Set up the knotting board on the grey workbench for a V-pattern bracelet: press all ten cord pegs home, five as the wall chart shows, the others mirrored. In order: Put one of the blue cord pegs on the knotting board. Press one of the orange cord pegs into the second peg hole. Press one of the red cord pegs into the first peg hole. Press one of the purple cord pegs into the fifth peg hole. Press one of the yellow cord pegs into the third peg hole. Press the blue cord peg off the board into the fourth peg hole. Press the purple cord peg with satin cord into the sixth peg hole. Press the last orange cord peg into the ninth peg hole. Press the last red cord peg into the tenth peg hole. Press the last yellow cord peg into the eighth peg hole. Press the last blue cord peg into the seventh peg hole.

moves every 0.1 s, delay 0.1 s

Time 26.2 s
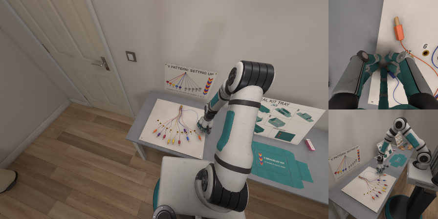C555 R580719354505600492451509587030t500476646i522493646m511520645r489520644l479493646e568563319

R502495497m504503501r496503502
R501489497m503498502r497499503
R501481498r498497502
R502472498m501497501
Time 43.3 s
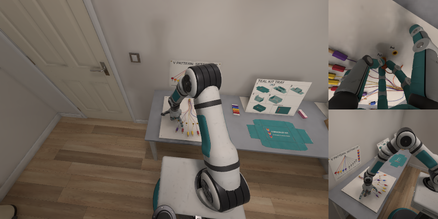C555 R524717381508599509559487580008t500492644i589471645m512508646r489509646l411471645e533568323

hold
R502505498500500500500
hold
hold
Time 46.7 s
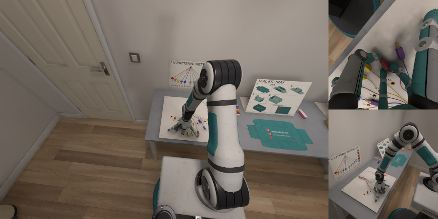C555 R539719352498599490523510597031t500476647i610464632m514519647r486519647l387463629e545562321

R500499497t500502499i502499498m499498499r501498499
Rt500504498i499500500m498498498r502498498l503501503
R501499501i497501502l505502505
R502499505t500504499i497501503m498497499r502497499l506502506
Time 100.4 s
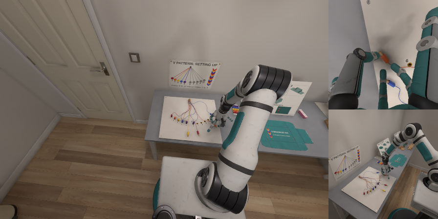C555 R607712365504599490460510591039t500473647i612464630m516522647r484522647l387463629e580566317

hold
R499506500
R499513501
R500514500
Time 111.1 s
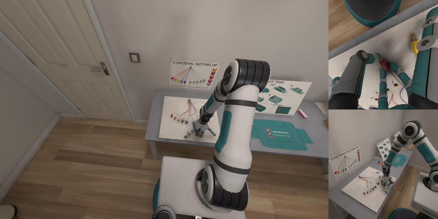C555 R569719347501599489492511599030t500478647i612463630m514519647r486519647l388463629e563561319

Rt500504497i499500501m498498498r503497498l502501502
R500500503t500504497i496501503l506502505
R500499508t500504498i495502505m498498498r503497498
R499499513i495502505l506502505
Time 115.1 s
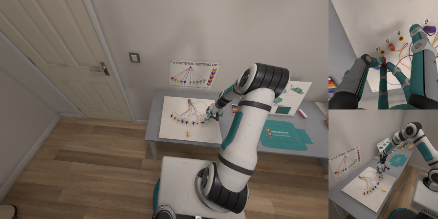C555 R597707379494600506462492592009t500489645i590471645m509511645r493510646l411471645e577564317

R499506499500500499500
R499512499
R500512499499500499500
R501509499
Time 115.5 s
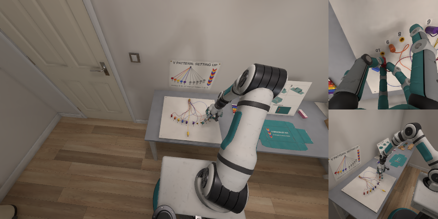C555 R597711379494600506462492592009t500489645i590471645m509511645r493510646l411471645e578567319

R500507499
R500506499
R500506499
R500507498
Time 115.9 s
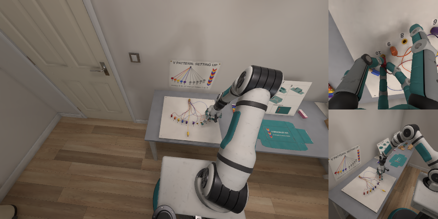C555 R597714379495600505462493592009t500489645i590471645m509511645r493510646l411471645e578569321

R500508498
R500508498
R500508497
R500508497
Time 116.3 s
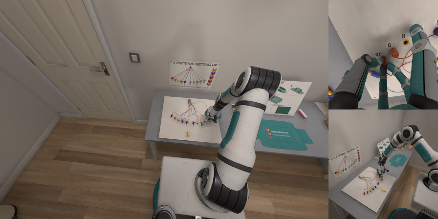C555 R597716379495600506462493592009t500489645i590471645m508511645r492510646l411471645e579571322

R500506498
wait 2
R500503498t500511493m493491494r507491494
R500502498t500499500m500499500r501500500
R500501498m500501500r500501500
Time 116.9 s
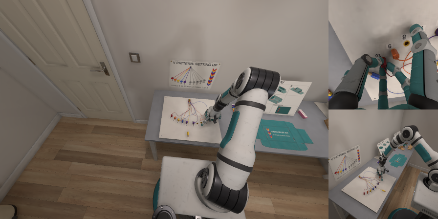C555 R597717379495600506462493592010t500489645i590471645m509511646r492510646l411471645e579571322

R500499498r500501500
R500495498t500500499m500500499r500501499
R498490497t500499499m500500499
R492484493499503500500t500495500i502499499m502503499r498504499l498500499
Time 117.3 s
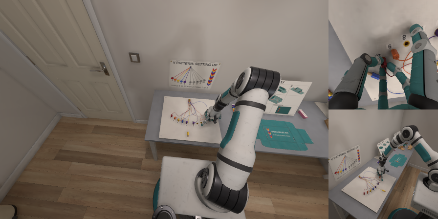C555 R597716379495600505462493592014t500487645i590471645m510513646r491512646l411471645e578569320

R484480488498507501500t500489501i512496493m505507500r495508499l488496493
R474482482497510501500t500488502i516495490m506509501r493511500l485495491
R467487477496511500500i516495489m504506501r495508501l482494488
R463492475495511500500t500495501i512496491r497504501l488496491
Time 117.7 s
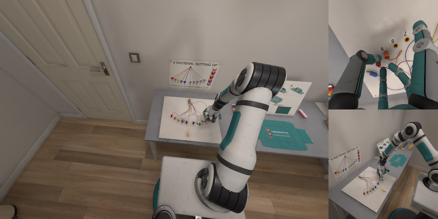C555 R588709373495600503473496596032t500476646i601467639m514520646r486520645l399467639e571561316

R463495474495510500500i509497493l491497493
R463498474496510499500
R463500474496510499500i503499497l497499497
R464502474496510499500m501501500
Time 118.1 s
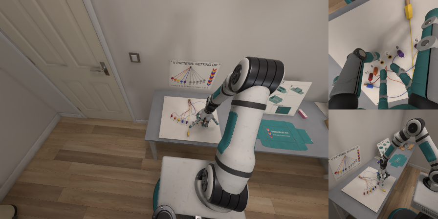C555 R572707362496600497489503599037t500473646i612464630m515521646r484522646l388464630e563556314

R464504474497511499500
R464506474497511499500i503499497
R465507475496510499500
R473507481497508499500
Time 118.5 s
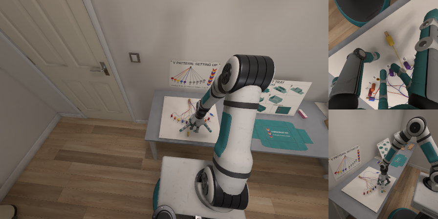C555 R556710351498600492505508600038t500473646i611464631m516522646r484522646l388463629e554554313

R482506486498506499500
R492503492499504499500i502499498
hold
hold
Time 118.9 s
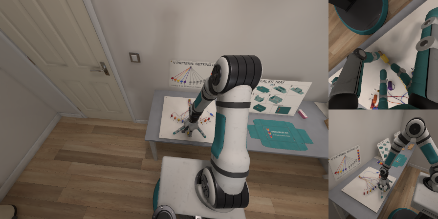C555 R549712346499599490513510599038t500473646i613463629m516522646r484522646l388463629e550555314

R501500500i500500499
R501501500
R501506500
R501512500500500501500i503499497
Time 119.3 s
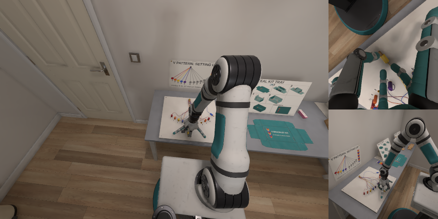C555 R549713346499599490513510599038t500473646i610464632m516522646r484522646l388463629e550556315

R501514500i504499496
R501512499i504499496
R501508499
R501505499t500501500i502499498m499499500
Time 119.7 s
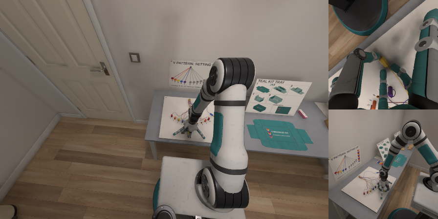C555 R549718346498599489513511599038t500473646i610464632m516522646r484522646l388463629e551560319

R501502498t500505500i503499497m497497500r502497500
R501500497
Rt500505500m498497500
Rt500505500m498496500r502497500
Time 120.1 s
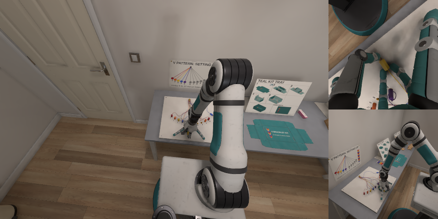C555 R549719346498599489513511599032t500477647i610464632m514520646r485520646l388463629e551560319

R501500500m498496500r502497500
R501499502t500502499m499499500r501500500
R501500506t500505497i501500499m498498498r502498498l503501503
R502500510i498501502l505502505
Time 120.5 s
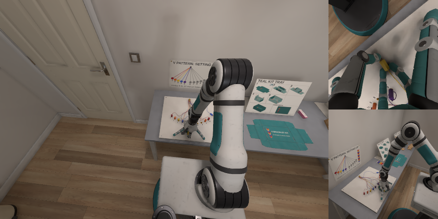C555 R549719347498599489513511599028t500479647i610464632m513517647r486519647l388463629e551561320

R503499513t500504499i497501503m498497499r502497499l506502505
R503498515499500500500t500502500i497501502m499499500l506502505
R502496511494500501500m499499500l505502504
R502494506488500502500i499500501r501500500l505502504
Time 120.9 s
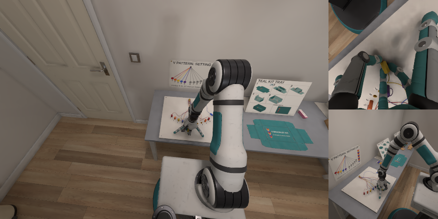C555 R550719352498599487513513598022t500483645i606466635m512515646r488516645l394466635e551563321

R502493503485500502500t500498500i496501502
R501493502484500502500t500497501i497501502m500501501r499501501l501500500
R500493500484500502500t500495501i507498494m502503501r498502501l490496491
R501494500484500502500t500499501m500501501r499501501l489496491
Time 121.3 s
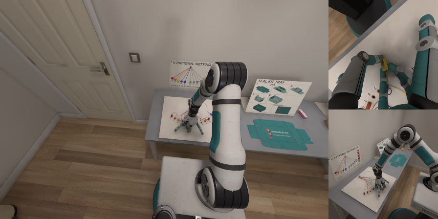C555 R550716353495594466512535593023t500481646i603467637m511516646r488516646l398467638e552569326

R501495502485500502500t500504501i508497493m498497501r502497501
R501497504486500502500t500509500m495493500r504494500
R502500504491500501500t500505500m497496500r506492500
R502502502t500505500m496495500r503496500
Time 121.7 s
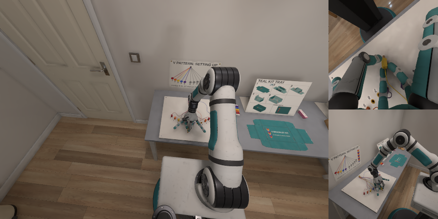C555 R550714354493584446511554583016t500485647i612464630m510513647r490514647l387463629e553577331

R501501501t500501500r502498500
R501501501t500504498i499501501m497496498r502498498l501501501
Rt500505497i495502504m497496497r503496497l504501503
Rt500505498i495502505r502497498l505502504
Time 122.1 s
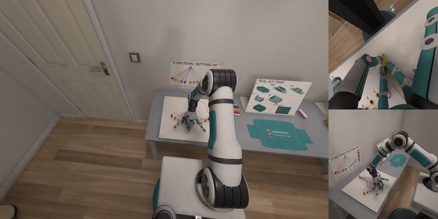C555 R551715355493583445511555583012t500486647i612464630m508511648r491512647l388464630e553578331

Ri495501504l506502505
Ri495501504l505502504
R501498499t500506497i496501503m497495497r503496497l504501504
R504492500504499502500t500511493i495502504m494491494r506492494l505502504
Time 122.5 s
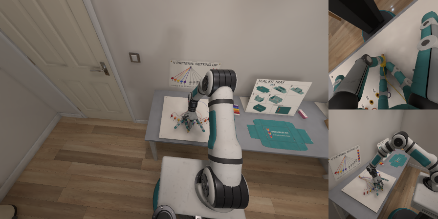C555 R551715355493583445511555583012t500487647i606465635m508511647r491512647l394466635e553578331

R508487502508497504500t500517489i494502504m490486490r510487490l506502504
R513484504511496505500t500519488i494502504m489485489r510486490l504501503
R518484506514495505500i494502504l506502504
R521486508515494504500i493502504l507502504
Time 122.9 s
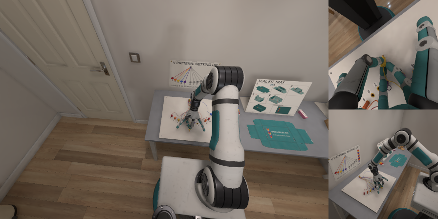C555 R555710357490589456504544590010t500488646i600468639m508511647r492511646l399467639e557568325

R522489508515493503500i493502504l505502503
R522491509516493502500i494502503l504501502
R523493510516493501500i495502503l504501502
R522495510515493499500t500519488m489485489r511486490
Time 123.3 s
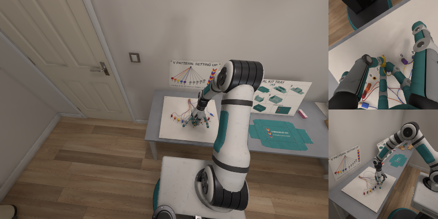C555 R564706362490597478493522597010t500488646i592470643m508511647r492511646l405469643e562560318

R522497510515493498500t500518489m490486490l504501502
R522499510515492497500l503501501
R521501509515492497500i499500500r510487490
R520502509515493495500t500519487m489485488r511486489
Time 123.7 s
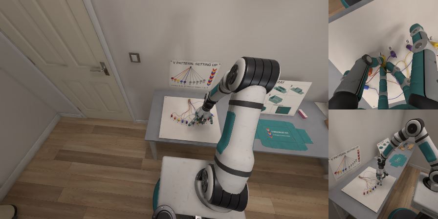C555 R573705368494600499482500598010t500488646i590471645m508511647r492511646l410471645e566557314

R518503508514494494500
R512503505511495495500t500521485m487483487r512484488
R507502502508496496500t500520487m488484488r511485489l501500501
R504501500t500518488m490486489r510487490
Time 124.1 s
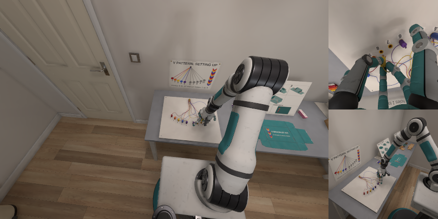C555 R580707371500599517473484595009t500489646i589471645m508510646r492511646l411471645e567556313

Rm490486490
Rt500518489
hold
R500501499
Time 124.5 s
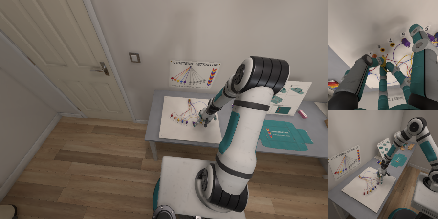C555 R581707372501598519472482594010t500488646i589471645m508510647r492511646l411471646e567556313

R499506500495500500500
R499512501490500500500
R500512502493500500500
R501509500
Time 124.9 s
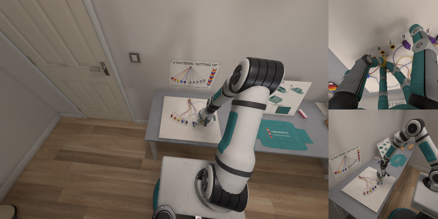C555 R580711372501599510472491595010t500488646i589471645m508510647r492511646l412471646e567560317

R501507498500500500500
R501506498
R500506499
R500507499t500520486m488484488r511485489l499500499
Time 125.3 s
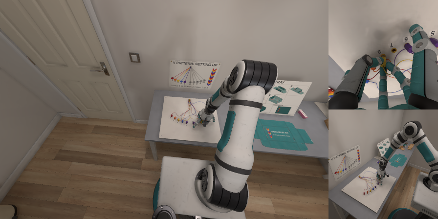C555 R581714372501600509472491595010t500488646i589471645m508510647r492511646l412471646e568562319

R500508498t500522484m487482486r513483487
R500508498t500524482m486481484r514481485
R500509498
R501508498t500522484r515482485
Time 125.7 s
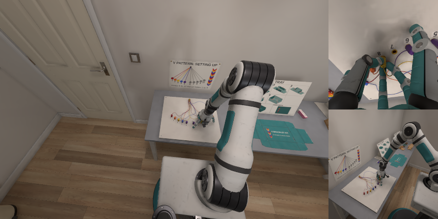C555 R580716372502600509472491595008t500491644i589471645m510509646r490510646l411471645e568564320

hold
hold
R500506499
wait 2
R500504498
R501502497
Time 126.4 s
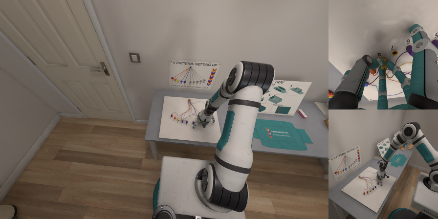C555 R581717372502600510472491595008t500493643i589471645m510509646r490510646l411471645e568564320

R501502497
hold
R500503497
R500505497
R500507497
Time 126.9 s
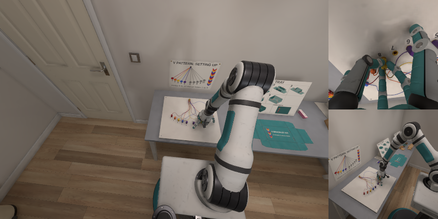C555 R581717371502599510472491595008t500493643i589471645m511509646r490510646l411471645e568564320

R500509496
R501509496
R501507498
R500506498t500518487
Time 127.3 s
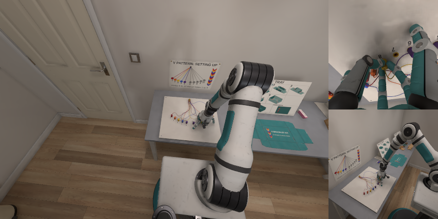C555 R581718371501599510472491595008t500494642i589471645m511509646r489510646l411471645e569565321

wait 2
R500505498t500515489i502499499m485484486r515485486l498500499
R500503498t500501497i511497494m492495493r507495493l490497494
R500502498t500485503i520494487m502508499r498507499l484495490
R500501498t500482504i517495489m505512501r495512501l481494488
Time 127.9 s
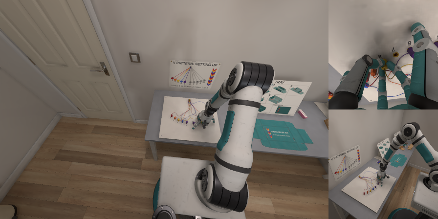C555 R581718371501600510472491595011t500491642i598468640m511510645r488511645l403469640e568565320

R500495498t500479505i512496491m505514502r495513502l484495489
R501489499500499500500t500489502i507497494
R507485504498496500500t500496501i505498495m502504500r498503500
R514483510497493499500t500501500m501500500
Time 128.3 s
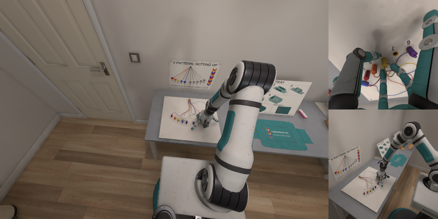C555 R583714372501600508468493594040t500472647i611464630m516523647r484523647l388464630e569563319

R521485517496490499500m500499500r500499500
R527489522495487499500
R531494524494487498500i500500501
R532498525494488498500
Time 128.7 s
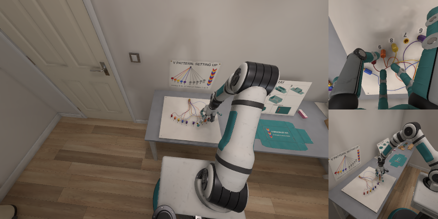C555 R593710380502600501453500588039t500473647i613463629m516522647r484522647l388464630e572566320

R531502525494488498500i500500501
R529504524494488498500
R522504518496491498500
R515504511497494498500i501500499
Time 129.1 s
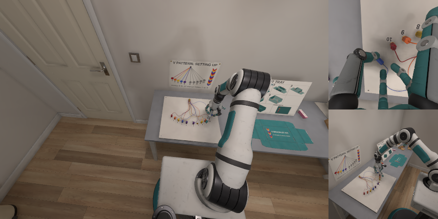C555 R605711390505600493439509579039t500473647i612464630m516522647r484522647l388464630e577577326

R507502505
R502500501500499499500
hold
hold
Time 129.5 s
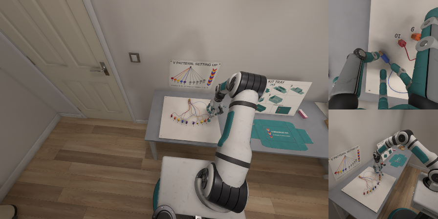C555 R607712391507599492437511577039t500473647i611464631m516522647r484522647l388464630e578579327

R499506499500499500500
R498513499500498500500
R499515499
R500511499
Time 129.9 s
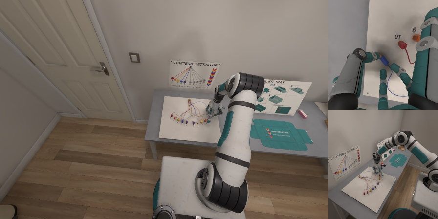C555 R606717391507599492435511576039t500473647i611464631m516522647r484522647l388464630e578582328

R500508499
R500505499t500502500m499498500r501498500
R501502498t500505500m497496500r503496500
R502501497t500505500m497496500r503496500
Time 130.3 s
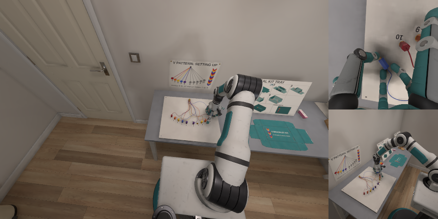C555 R606719391507599492435511576035t500474647i611464631m515521647r485521647l388464630e578584329

R502500497t500505500m497496500r503496500
R502500497t500502499m499499499r501499499
R502500496t500504498i499500500m497497498r503497498l501500501
Ri499500501l502501502
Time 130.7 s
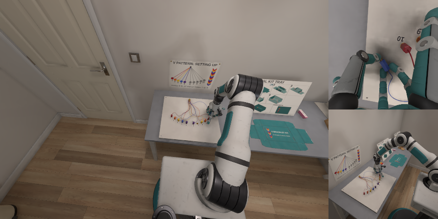C555 R607719390507599492435511576028t500479646i611464631m513518646r487517646l388464630e579583329

R501496498496500496500t500502499i500500499m499498499r501498499l501500501
R501493498491500492500t500499500i503499497m500500501r500500501l499500499
R500492499488500490500t500498501i504499496m501501501r499502501l498499498
R499493500488500489500i504499496m501502501
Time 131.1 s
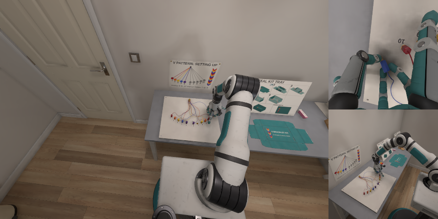C555 R608717389516597481437525573026t500479645i608465633m512517646r488517646l389464631e575586331

R499493501488500489500t500499501l498499498
R499494500488500490500t500500501i504499496m499499500r501499500
R498495501488500489500t500504500m497495500r503496500
R497497502489500490500t500508500m495493500r505493500
